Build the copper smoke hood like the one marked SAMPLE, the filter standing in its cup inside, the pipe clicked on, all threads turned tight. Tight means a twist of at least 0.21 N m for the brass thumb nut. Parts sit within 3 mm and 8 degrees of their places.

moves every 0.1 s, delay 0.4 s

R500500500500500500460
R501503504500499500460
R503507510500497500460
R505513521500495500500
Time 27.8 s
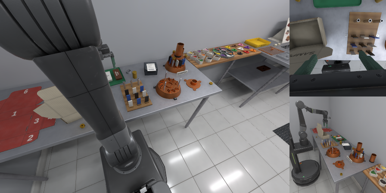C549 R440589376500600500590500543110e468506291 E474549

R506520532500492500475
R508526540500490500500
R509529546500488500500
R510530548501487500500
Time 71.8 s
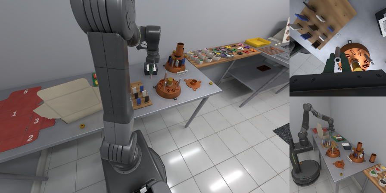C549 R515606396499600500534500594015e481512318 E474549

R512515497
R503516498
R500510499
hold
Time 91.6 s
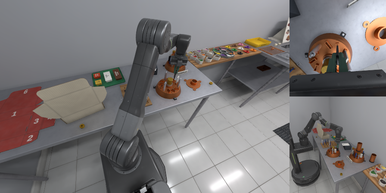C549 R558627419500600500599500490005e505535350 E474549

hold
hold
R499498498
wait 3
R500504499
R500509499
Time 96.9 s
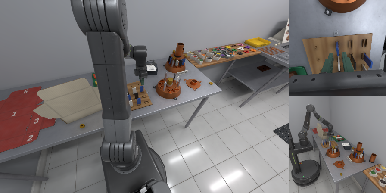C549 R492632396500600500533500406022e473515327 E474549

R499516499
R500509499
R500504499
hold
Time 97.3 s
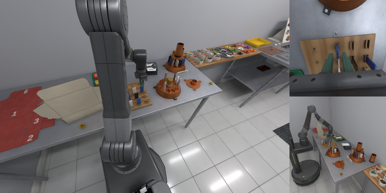C549 R492639396500600500532500405022e474517331 E474549

hold
R500499499501500500484
hold
R500499499500500500500
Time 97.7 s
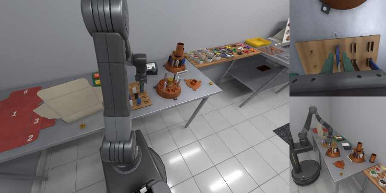C549 R492644396500600500532500405022e474518335 E474549

R499499499
hold
hold
hold
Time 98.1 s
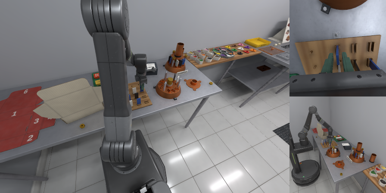C549 R492644396500600500532500405022e474518334 E474549

hold
R500490499
R501479499
R504465501500503500500
R509454504500507500500
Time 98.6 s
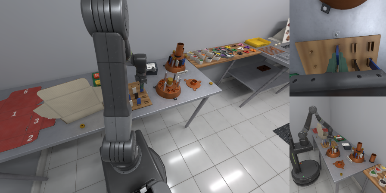C549 R492644396500600500532500405005e474518334 E474549

R520451509500515500500
R531454513500523500500
R539464517500529500500
R543473520500532500500
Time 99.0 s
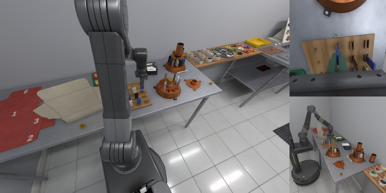C549 R494633397500600500529500404005e474516329 E474549

R545480521500533500500
R545482520500533499500
R545483520500533499500
R544483520500533499500
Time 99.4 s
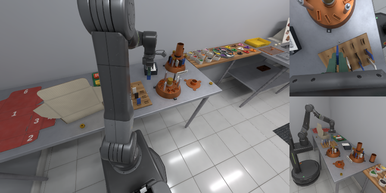C549 R508615403500600500493500400005e478514325 E474549

R544488520500533500500
R543495519501532500500
R539512517501529499500
R532528514500524499500
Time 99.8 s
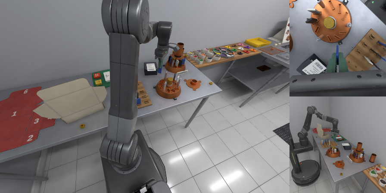C549 R530606414500600499440499420005e488520336 E474549

R520539509500515500500
R509542503501507500500
R502534500501502499500
R499522499
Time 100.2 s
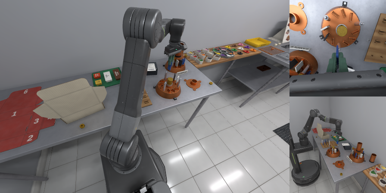C549 R548611421500600500412499453005e498530346 E474549

R499510499
hold
hold
hold
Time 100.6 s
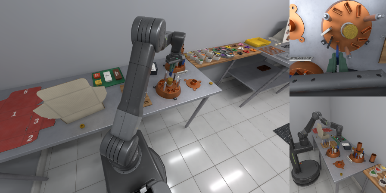C549 R550626422500600500409500459005e501534351 E474549

R499506499
R499512499
R499511499
R499508498
R500508498
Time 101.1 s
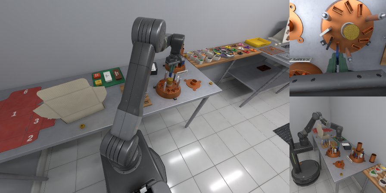C549 R550627422500600500409500459005e501535351 E474549

R500509499
R500506499
R499501499
hold
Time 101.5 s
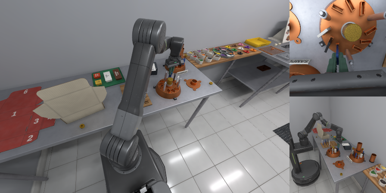C549 R550632422500600500409500459005e502536352 E474549

hold
R500499499500500500510
R500499499500500500509
hold
